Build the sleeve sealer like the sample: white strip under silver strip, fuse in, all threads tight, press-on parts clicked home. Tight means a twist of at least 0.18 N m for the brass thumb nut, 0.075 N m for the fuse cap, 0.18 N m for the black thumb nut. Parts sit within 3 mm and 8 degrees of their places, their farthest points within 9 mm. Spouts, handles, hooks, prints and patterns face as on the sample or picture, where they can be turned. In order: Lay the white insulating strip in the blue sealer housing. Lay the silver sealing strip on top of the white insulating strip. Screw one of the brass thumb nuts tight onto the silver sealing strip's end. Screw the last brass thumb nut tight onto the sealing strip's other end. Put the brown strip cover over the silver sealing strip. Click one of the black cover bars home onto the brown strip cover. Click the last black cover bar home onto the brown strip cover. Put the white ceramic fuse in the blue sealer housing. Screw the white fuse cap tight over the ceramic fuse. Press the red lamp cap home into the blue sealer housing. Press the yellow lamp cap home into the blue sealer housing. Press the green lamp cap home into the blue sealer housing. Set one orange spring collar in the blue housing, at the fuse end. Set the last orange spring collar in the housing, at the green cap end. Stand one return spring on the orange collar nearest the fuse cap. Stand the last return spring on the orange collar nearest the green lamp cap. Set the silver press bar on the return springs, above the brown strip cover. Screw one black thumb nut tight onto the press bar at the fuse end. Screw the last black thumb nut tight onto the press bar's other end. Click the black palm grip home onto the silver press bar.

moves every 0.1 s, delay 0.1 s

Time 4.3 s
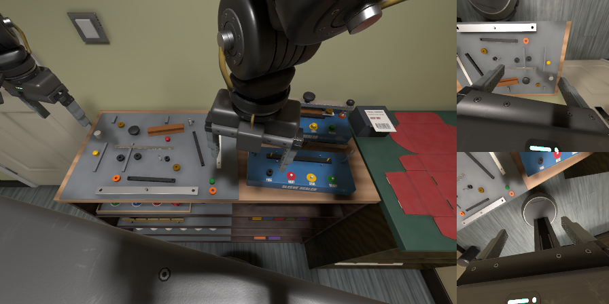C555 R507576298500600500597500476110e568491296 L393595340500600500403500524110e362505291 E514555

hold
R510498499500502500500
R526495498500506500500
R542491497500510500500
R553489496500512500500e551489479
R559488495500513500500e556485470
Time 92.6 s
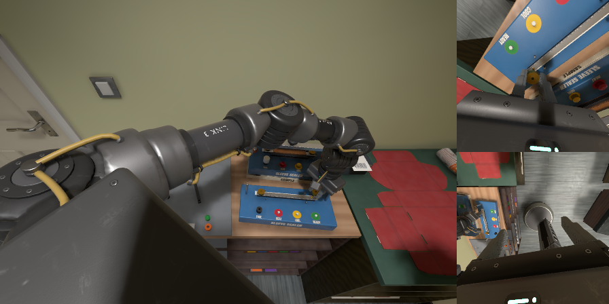C548 R605562245500600500523500403110e620487184 L578666343500600500450500587024e523573334 E540549

L499500501500500500500
hold
hold
L500500500
L500501501
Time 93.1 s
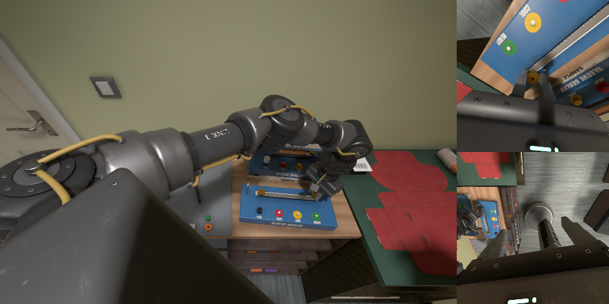C549 R605562245500600500523500403110e620487184 L578666342500600500450500587024e523573334 E540549

L500503501
L500505500
L500506500
L500506500
L500505500
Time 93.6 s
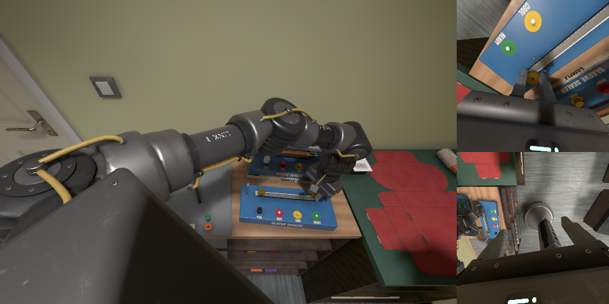C549 R605562245500600500523500403110e621487184 L579669343500600500450500587024e524574332 E540549

L500505500
L500505500
L500506500
L500506500
L500505500
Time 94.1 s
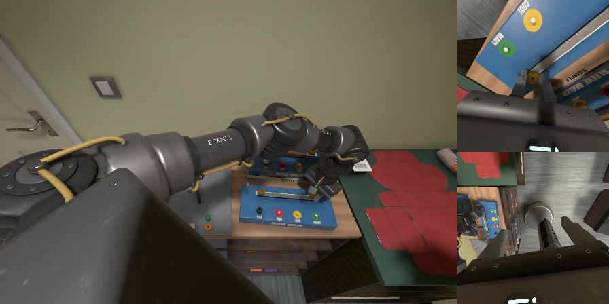C549 R605562245500600500523500403110e621487184 L579671343500600500450500587024e525576330 E540549

L500500500
hold
hold
hold
hold
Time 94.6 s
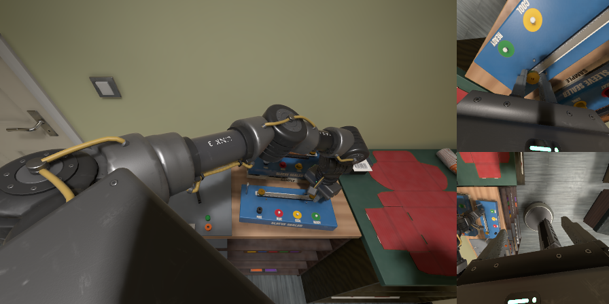C549 R605562245500600500523500403110e620487184 L578672343500600500450500587024e525576330 E540549

hold
L500500499500523500500
L500500499500546500500
L500500499500559500500
L500500499500560500500
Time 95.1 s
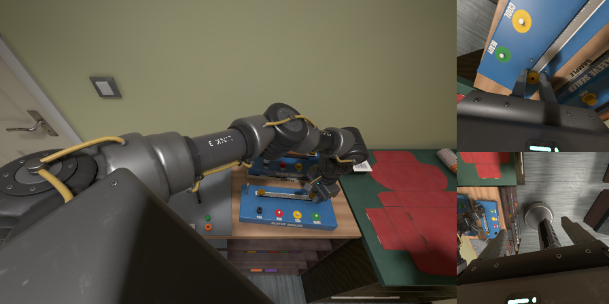C549 R605562245500600500523500403110e621487184 L578672343500600500488500599024e525574330 E540549

L500500499500560500500
L500500499500560500500
L500500499500560500500e501497500
L500499499500560500500e501501500
L500499498500560500500e500502500
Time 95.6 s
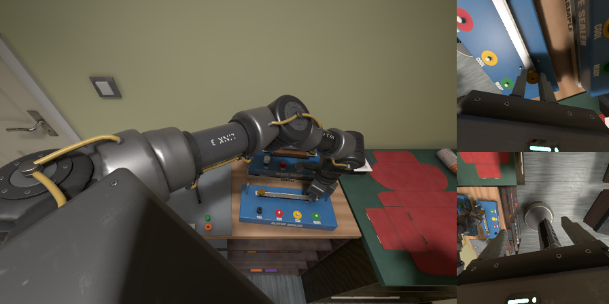C549 R605562245500600500523500403110e620487184 L578672343500600500580500560024e526571331 E540549

L500499498500560500500e500500500
L500499498500561500500e500500500
L499499498500561500500e499500501
L499499498500559500500e499500501
L499499498500559500500e500500500
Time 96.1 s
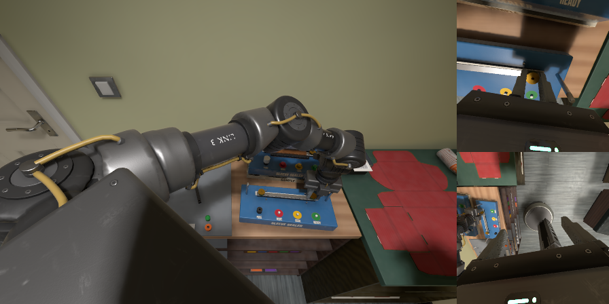C549 R605562245500600500523500403110e620487184 L578672343500600500592500460024e525571331 E540549

L499499498500560500500e500499500
L499499498500560500500e500499500
L499499498500560500500
L499499499500560500500e499498500
L499499499501561500500e499500501
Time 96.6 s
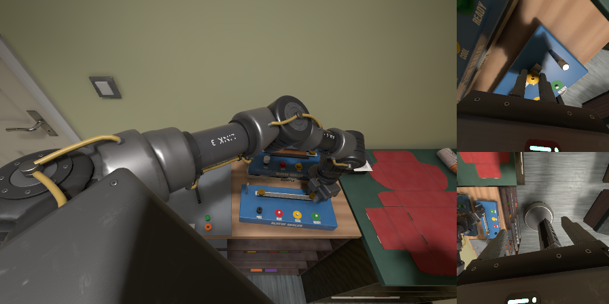C549 R605562245500600500523500403110e620487184 L579672343500600500513500401024e526570330 E540549

L498499499501560500500e499501502
L498499499500560500500e499499501
L499499499500559500500e499499500
L499499499500554500500e499500500
L499499500500546500500
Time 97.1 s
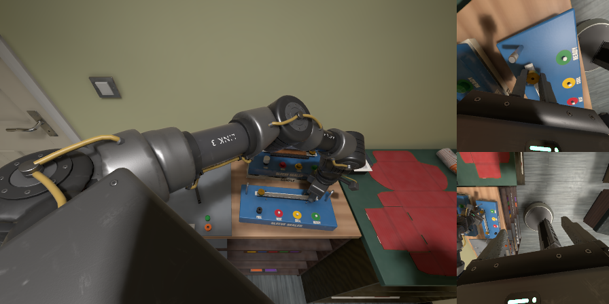C549 R605562245500600500523500403110e620487184 L579672343500600500421500438024e526571330 E540549

L499499500500529500500
hold
hold
hold
L499499500500499500511
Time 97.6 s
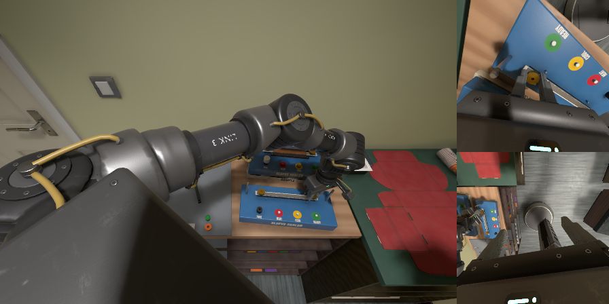C549 R605562245500600500523500403110e620487184 L579672343500600500405500468024e526569330 E540549

hold
hold
hold
hold
hold
L500500500500488500500
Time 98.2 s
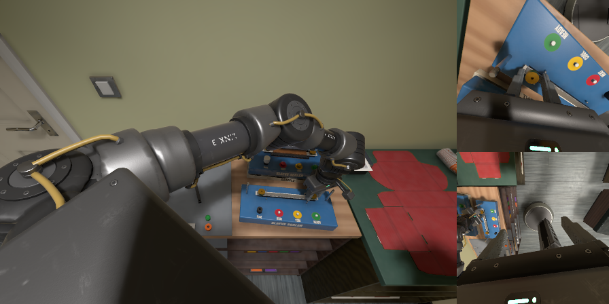C549 R605562245500600500523500403110e620487184 L578671343500600500405500468035e526569331 E540549

L500500500500466500500
L500500500500448500500
L500500500500441500500
L500500500500440500500
L499500500500440500500
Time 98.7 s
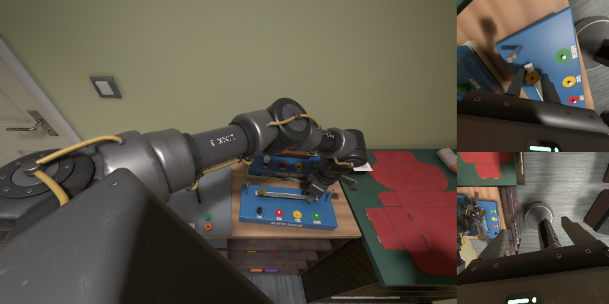C549 R605562245500600500523500403110e620487184 L579671343500600500449500414035e525574330 E540549

L499500500501440500500
L500500500500439500500
L500500500500440500500
L500500499500441500500
L500500499500440500500
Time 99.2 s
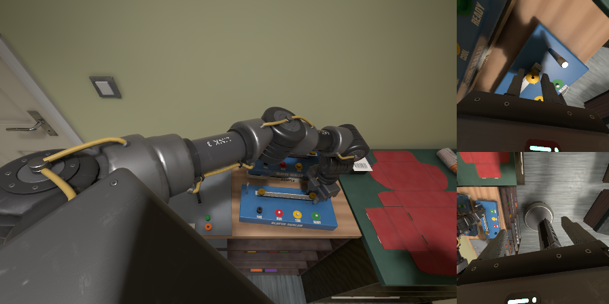C549 R605562245500600500523500403110e620487184 L579671343500600500549500413035e524579329 E540549

L500500500500440500500
L499500501500440500500
L500500500500441500500
L499500500500441500500
L500500499500441500500
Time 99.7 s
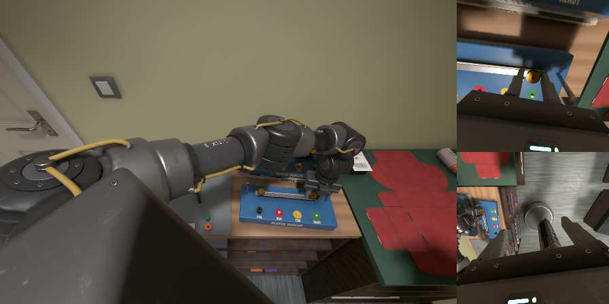C549 R605562245500600500523500403110e620487184 L579671343500600500600500499035e524582328 E540549

L500500500500440500500
L500499500500440500500
L500500500500440500500
L499500500500440500500
L500500500500440500500
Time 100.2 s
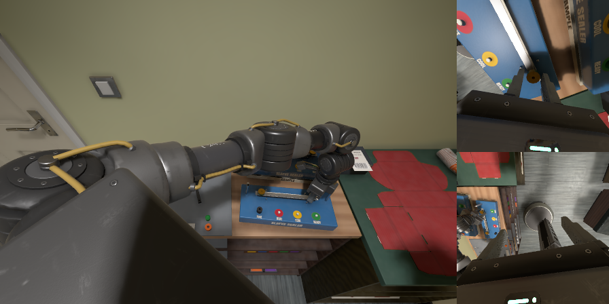C549 R605562245500600500523500403110e620487184 L578671343500600500551500586035e523585328 E540549

L500500500500440500500
L500500499500440500500
L500500500500440500500
L500500500500440500500
L500500500500440500500
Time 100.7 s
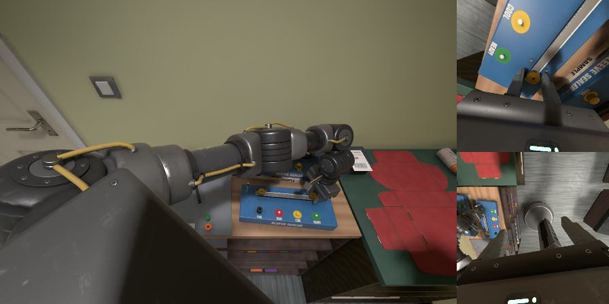C549 R605562245500600500523500403110e620487184 L579671343500600500452500588035e522587328 E540549

L500500500500452500500
L500499500500475499500
hold
hold
hold
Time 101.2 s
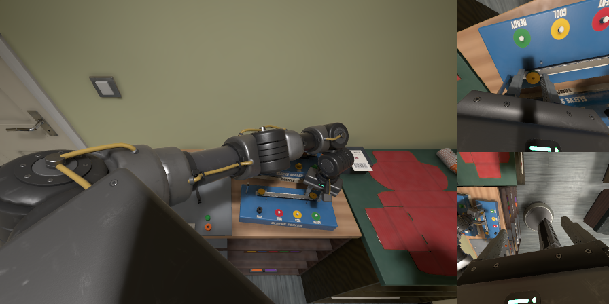C549 R605562245500600500523500403110e620487184 L579671343500600500414500550035e521589328 E540549

L499500501500500500487
hold
hold
hold
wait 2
L500500500500523500500
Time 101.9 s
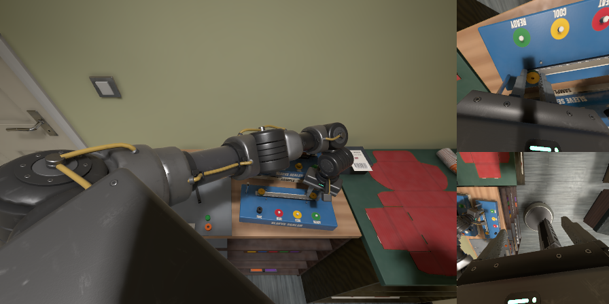C549 R605562245500600500523500403110e620487184 L578671343500600500414500550025e520589329 E540549

L500500500500547500500
L500500500500559500500
L500500500501559500500
L500500500501560500500
L500500500500561501500
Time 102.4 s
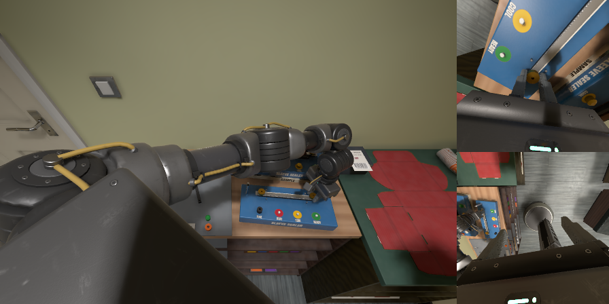C549 R605562245500600500523500403110e620487184 L579671343501600500488500599025e522587329 E540549

L500500500500560501500
L500500499501560500500
L500500499500561500500
L500500499500561500500
L500500499500560500500
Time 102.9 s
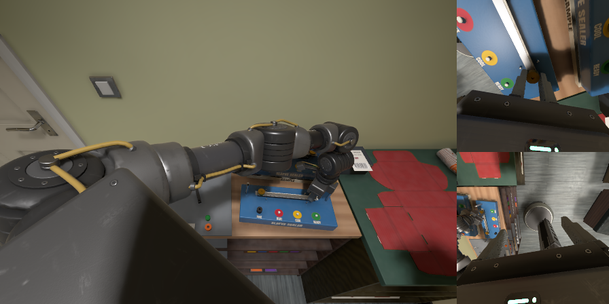C549 R605562245500600500523500403110e620487184 L579671343500600500580500559024e524584328 E540549

L500500499500559500500
L500500499500560500500
L499500499500561500500
L499500499500561500500
L499500499500560500500
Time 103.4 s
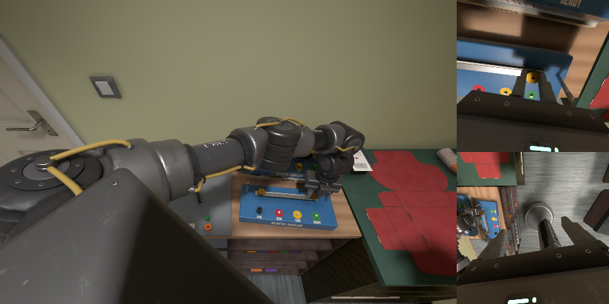C549 R605562245500600500523500403110e620487184 L578671343500600500592500461024e524581328 E540549

L499500499500560500500
L499500499500560500500
L499500499500561500500
L499500499501560500500
L499500499501560500500
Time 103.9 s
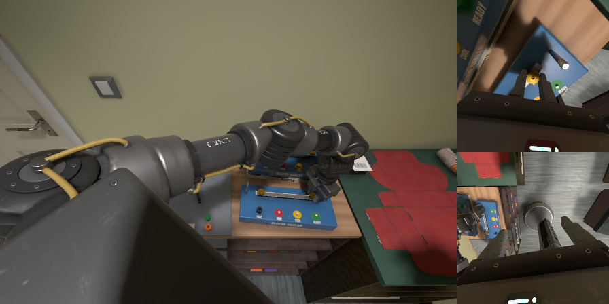C549 R605562245500600500523500403110e620487184 L579671343500600500512500401024e524578330 E540549

L499499499500560500500e502487503
L499499499500560500500
L499499500500560500500
L499499500501560500500
L499499500501556500500
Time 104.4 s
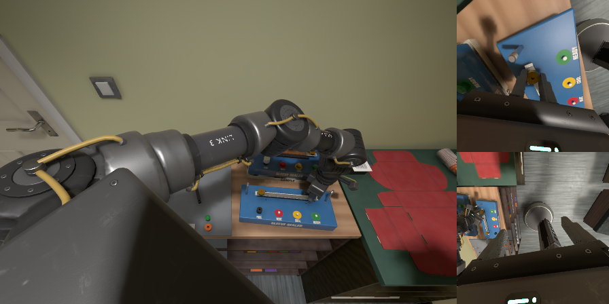C549 R605562245500600500523500403110e620487184 L578672343501600500421500439024e525572331 E540549

L499499500500537500500
L499499500500515501500
hold
hold
L499499500500500500500
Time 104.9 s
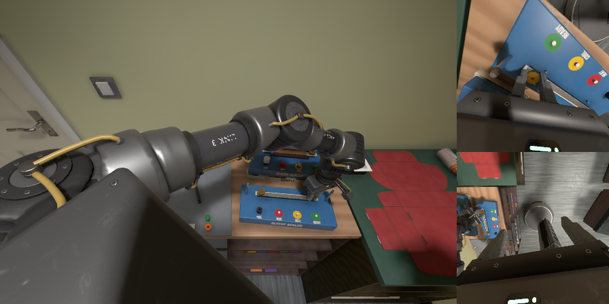C549 R605562245500600500523500403110e620487184 L578672343500600500405500468024e526570331 E540549

hold
hold
L499499500500500500511
hold
hold
hold
